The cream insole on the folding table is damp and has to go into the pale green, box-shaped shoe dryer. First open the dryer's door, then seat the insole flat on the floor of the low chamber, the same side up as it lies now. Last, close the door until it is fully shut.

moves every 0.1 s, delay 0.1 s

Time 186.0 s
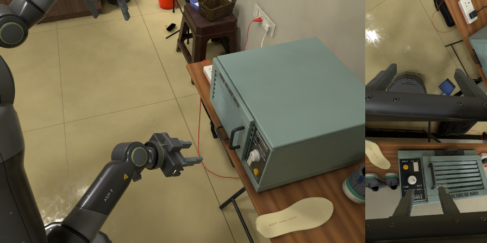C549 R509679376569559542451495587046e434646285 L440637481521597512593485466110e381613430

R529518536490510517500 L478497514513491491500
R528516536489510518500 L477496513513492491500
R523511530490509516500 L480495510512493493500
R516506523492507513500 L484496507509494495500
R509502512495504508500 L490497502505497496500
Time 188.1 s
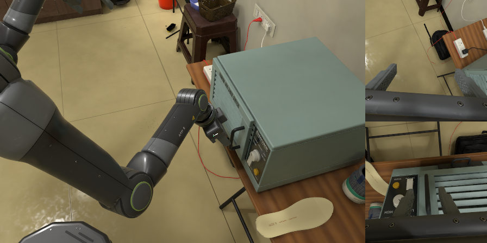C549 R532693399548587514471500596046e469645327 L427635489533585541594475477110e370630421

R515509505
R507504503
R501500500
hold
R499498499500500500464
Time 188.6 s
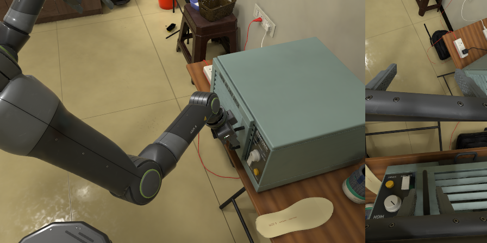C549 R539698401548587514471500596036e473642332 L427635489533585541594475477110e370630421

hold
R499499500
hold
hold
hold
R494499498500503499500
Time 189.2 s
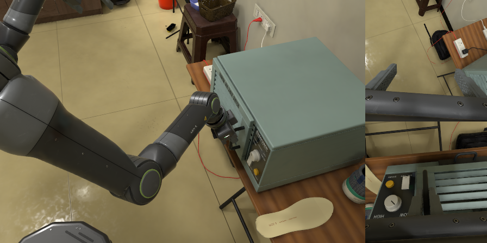C549 R539697401547587514471500596011e473642332 L427635489533585541594475477110e370630421

R489499497500506499500
R484499497500508499500
R480499496500510500500
R474499496500514500500
R470499497500517500500
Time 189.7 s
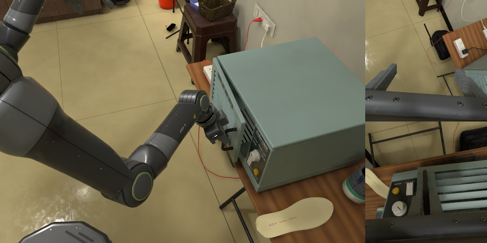C549 R532697400549587508485500599011e468645332 L427635489533585541594475477110e370630421

R468499498500518500500
R468499499500519500500
R468500501500519500500 L498499499
R467500502500519500500
R467500504500518500500
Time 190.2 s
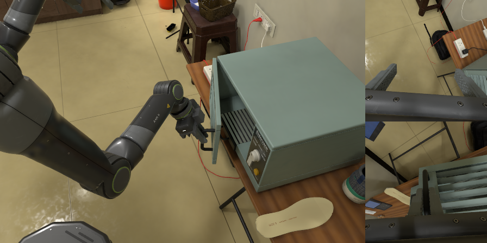C549 R514697401550586490519500598011e455649339 L427635489533585541594475477110e370630421

R468500505500518501500
R468500506501518501500
R470500507501517501500
R476500506501514501500
R483500503501510501525
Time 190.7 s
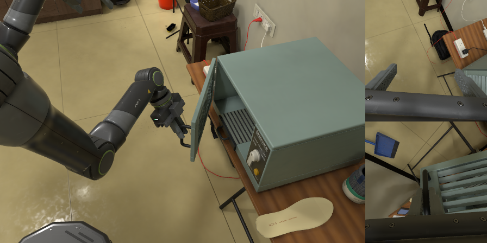C549 R498697405544586475550500587011e444649350 L427635489533585541594475477110e370630421

R490500500501506501500
R496500498
hold
hold
R500499500501500500500
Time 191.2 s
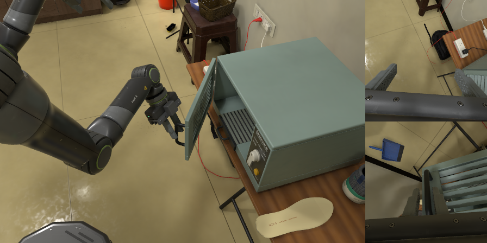C549 R494698406541586471556500583031e442648354 L427635489533585541594475476110e370630421

R500499501 L500500500
hold
hold
hold
hold
R494490502
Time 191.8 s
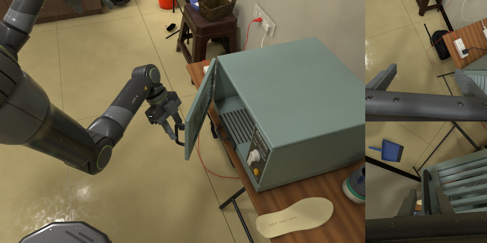C549 R495698406541587472556500583036e443648354 L427635489533585541594475477110e370630421

R489479506500500500474 L499499499
R485468511502499501500
R485461515505498503500
R498457517509497504500
R514456518513496504484
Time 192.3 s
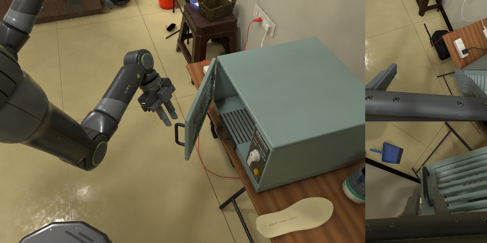C549 R489682412539589478554496584010e441647357 L427635489533585541594475477110e370630421

R528460515515495504500
R537466510516494503500
R545476506517493502500
R548489504517493501500
R542510505518494502500
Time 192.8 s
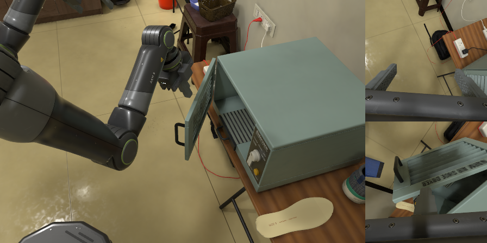C549 R506665418536593507546476585000e461643352 L427635489533585541594475476110e370630421

R530527508518494502500
R505529509515495502500
R482522509510497503500
R467512511506498503500
R460503514504499503500
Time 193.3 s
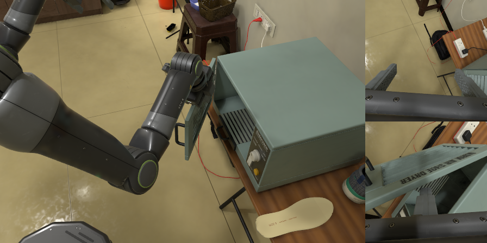C549 R514676423529589536540454579000e466645339 L427635489533585541594475477110e370630421

R458501516503499504500
R460501518502499504500
R463500522502499504500
R464499525503499504500
R466499528503499504500
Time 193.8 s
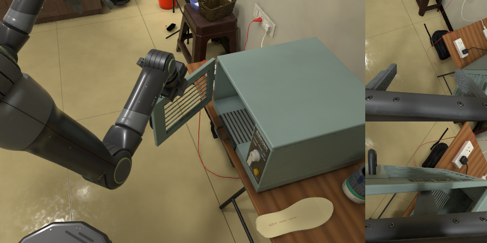C549 R495677433522588541542453578000e454648346 L427635489533585541594475477110e370630421

R470498529502499503500
R476498526502499502500
R483499521502499502500
R491499511
hold
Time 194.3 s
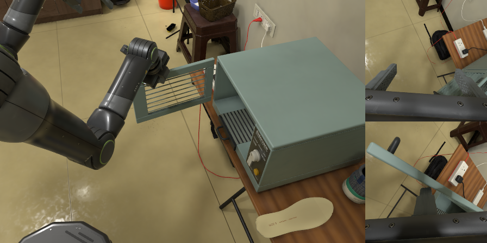C549 R481677448517588545543452577000e444646357 L427635489533585541594475477110e370630421

hold
hold
R499499499
hold
R501499494500500500536
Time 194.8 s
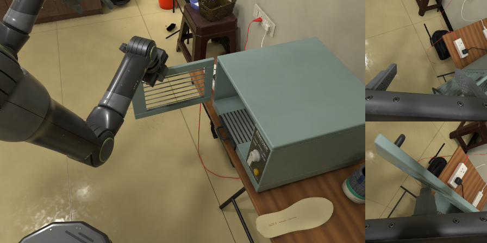C549 R480676449516587546543452576000e444646358 L427635489533585541594475477110e370630421

R504499485
R511500474501504497500
R520500465502512492500
R528500460503518488500
R533500458503521486500
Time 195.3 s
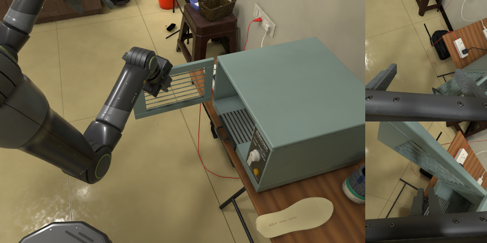C549 R487677436529585545548447570015e443649349 L427635489533585541594475477110e370630421

R536501458503522485500
R537500458503522484500
R536499456503521484500
R534499455503521485500
R533498454503521484500
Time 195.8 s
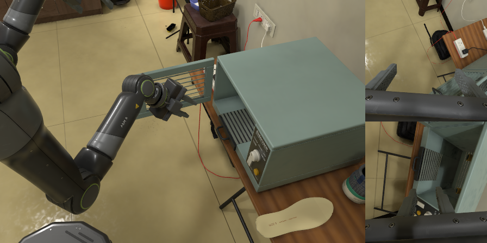C549 R507677412566569529554429545036e438653333 L427635489533585541594475477110e370630421

R532497453503520484500
R530497453504519484500
R530497453504519484500
R528497452503519484500
R527497451503519483500
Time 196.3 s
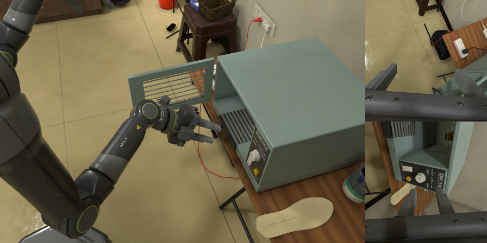C549 R526676383591541500541411519036e441653318 L427635489533585541594475477110e370630421

R526497450504518482500
R524496450504517482500
R522496450504517483500
R521496451504517483500
R517497457503515484500
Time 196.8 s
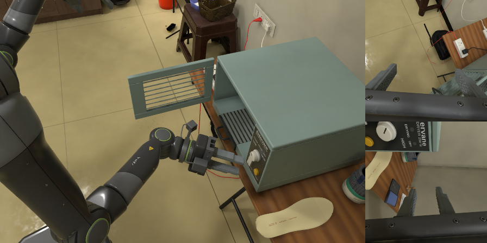C549 R539675355595510471512401503036e449651311 L427635489533585541594475477110e370630421

R511497468503511488500
R505498481502506493500
R501498492
R499499498500501500500
hold
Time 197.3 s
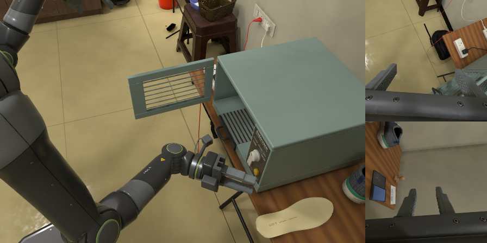C549 R543674346592500461500400500036e453650310 L427635489533585541594475477110e370630421

hold
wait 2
R498502500e501503502 L498502499e501502501
R498507500e501509502 L498508499e501508501
R499514500e501516502 L498515499e501514502
R499519499e501520503 L499520500e501519501
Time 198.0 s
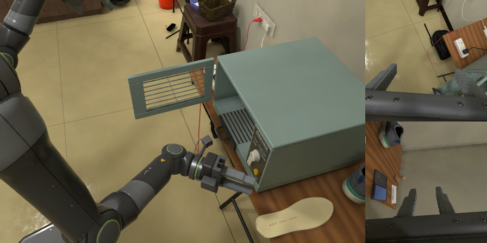C549 R543676346592500461500400500036e453652310 L427637489533585541594475477110e370632421

R499523499e501521504 L499524500e500521500
R499524500e501521505 L499524499e500521499
R499521500e501520504 L498521499e500520500
R498519500e501520503 L498519499e500519501
R498518499e501520502 L498519500e500519502
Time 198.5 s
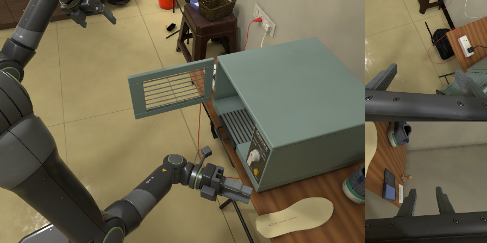C549 R543689346592500461500400500036e453663311 L427649489533585541594475477110e370644420

R499517499e501520501 L499518500e501518502
R499517500e501520502 L499518500e501518502
R499518500e501520502 L499518499e501518501
R499520500e501520503 L498520499e500519501
R499518499e501520502 L498519499e500519501
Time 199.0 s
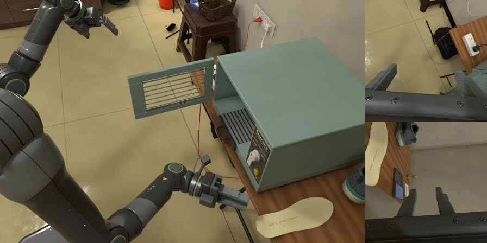C549 R543700346592500461500400500036e453674311 L427660489533585541594475477110e370655420

R499517499e501520502 L498518500e501518502
R499518499e501520502 L499518500e501518502
R499518500e501520502 L499519499e501519501
R499516500e501520501 L499516499e501518502
R499510500e501518500 L498511499e502514504
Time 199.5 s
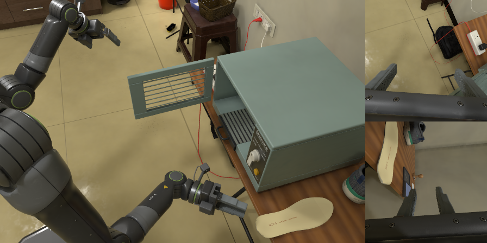C549 R543711346592500461500400500036e453685311 L427672489533585541594475477110e370666420

R498504499e501509500 L498504500
hold
hold
R499500500
hold
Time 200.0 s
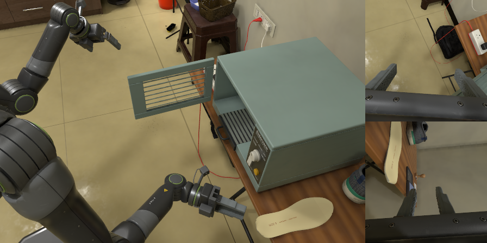C549 R543714346592500461500400500036e453690310 L427674489533585541594475477110e370670421

R499500500500500500496
R501507499
R503516499
R506525499
R509533498
R510534497
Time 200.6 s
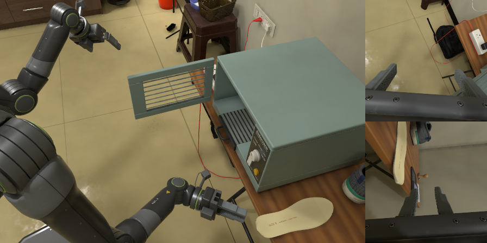C549 R545721345592500461500400500032e454690314 L427675489533585541594475477110e370670421

R511530498
R512521497
R514511496
R515504496
R516501496
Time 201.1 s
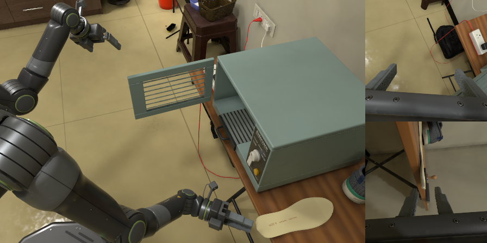C549 R552735344592500461500400500032e462688326 L427675489533585541594475477110e370670421

R516499496
R514499497
R508499498
R502498499
hold
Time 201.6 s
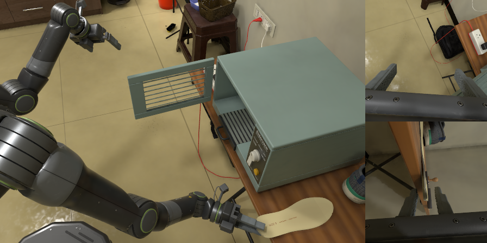C549 R560736342592500461500400500032e468684331 L427675489533585541594475477110e370670421

R499498500500500500468
hold
hold
hold
hold
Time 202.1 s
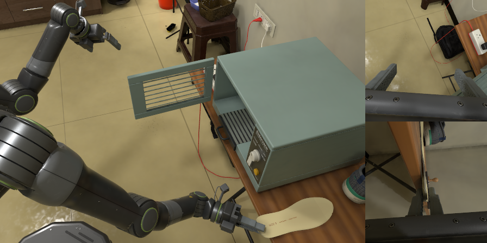C549 R560736342592500461500400500005e468684332 L427675489533585541594475477110e370670421

hold
hold
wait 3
R498497499
hold
hold
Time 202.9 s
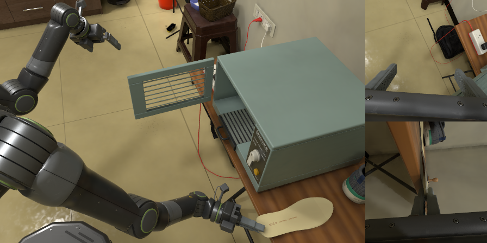C549 R560736342592500461500400500004e468685331 L427675489533585541594475477110e370670421

hold
R498492499501500497500
R496484499502500494500
R495475498503500491500
R493469498504500488500
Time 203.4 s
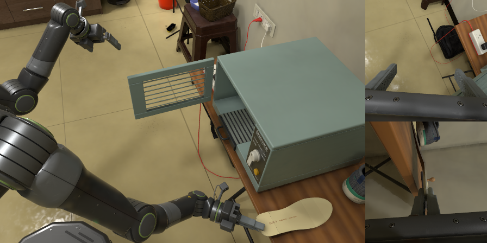C549 R559732342592496461495400498004e467685328 L427675489533585541594475477110e370670421

R491466497504500487500
R490464496503500487500
R488462496503500487500
R486462495504500488500
R487469496503500491500
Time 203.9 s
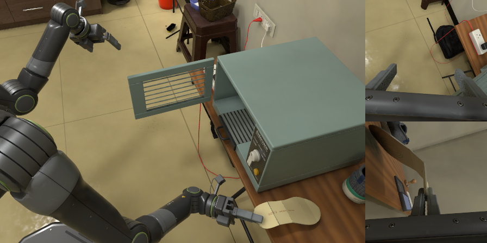C549 R554713341589478460472404491004e463687317 L427675489533585541594475477110e370670421

R491478497501500493500
R495488498
hold
hold
hold
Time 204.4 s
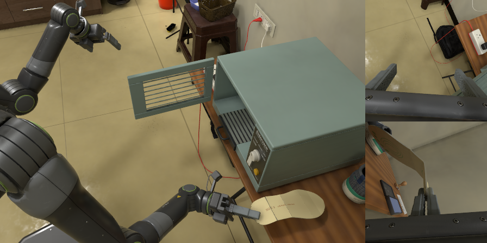C549 R551705339587471460464407489004e461687312 L427675489533585541594475477110e370670421

hold
hold
R499499500
hold
R499499500
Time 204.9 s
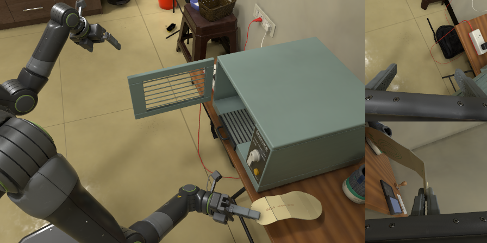C549 R551705340587471460464407489004e461687312 L427675489533585541594475477110e370670421

hold
hold
hold
R489500496501498499500
R478502492501495499500
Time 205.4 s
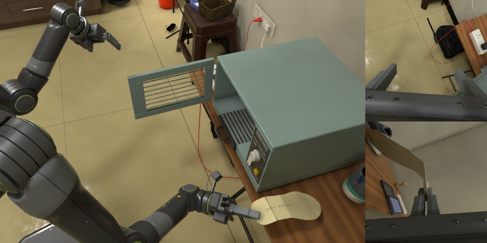C549 R551705340587471460464407489004e461687312 L427675489533585541594475477110e370670421

R465504486500493499500
R456505483499491500500
R451504482499490500500
R450503484499489499500
R451501492499486500500
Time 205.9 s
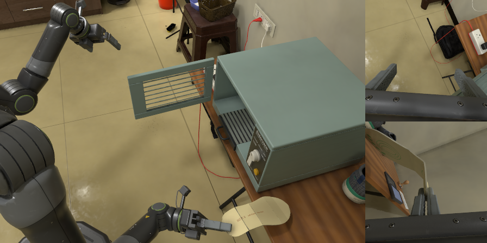C549 R529708332592472474467407483004e442689296 L427675489533585541594475477110e370670421

R452498502500484500500
R461494515500483500500
R473491529500481499500
R487488541501481499500
R498485549501481499500
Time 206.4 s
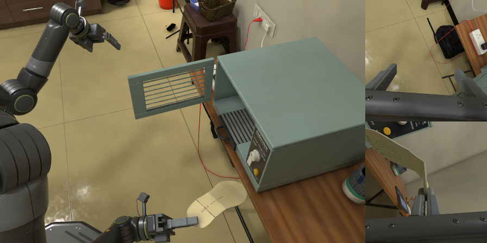C549 R508705342596472508475407473004e418686285 L427675489533585541594475477110e370670421

R507484554501483498500
R513486554501484498500
R519489552501486499500
R524492550500488500500 L499499499
R528494548500489500500
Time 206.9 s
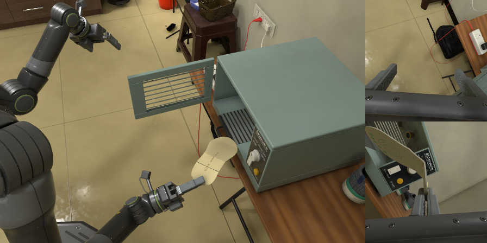C549 R516699368590470532481408466004e426689292 L427675489533585541594475477110e370670421

R529496546500491500500
R530497545500492500500
R530497544499492500500
R530497544499492500500
R529498544499493501500
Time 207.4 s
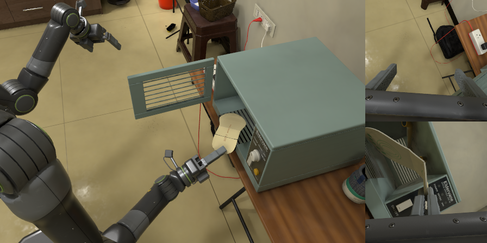C549 R533698394583470547487408464004e447691308 L427675489533585541594475477110e370670421

R527498541499494501500
R522500536499495501500
R513512526499497501500
R505523515498499501500
R499528503492500502500
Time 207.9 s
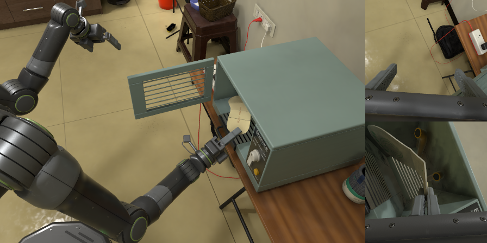C549 R546702413579472555491407464004e462688327 L427675489533585541594475477110e370670421

R497527495487500503500
R497525492486500503500
R498521494487500503500
R498520496488500503500
R498518496490500502500
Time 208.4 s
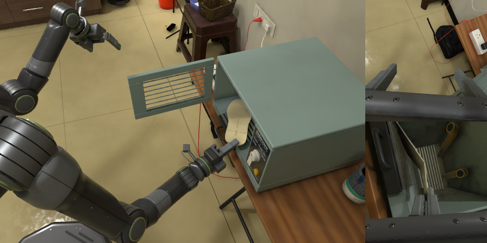C549 R545717411580491560497401489004e461688327 L427675489533585541594475477110e370670421

R498515497491500502500
R498512498492500502500
R499506499
R499501499499500500500
hold
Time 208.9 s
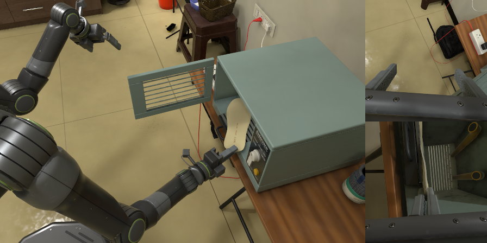C549 R545723410580500560500400500004e461688327 L427675489533585541594475477110e370670421

hold
hold
R499498500500500500516
hold
hold
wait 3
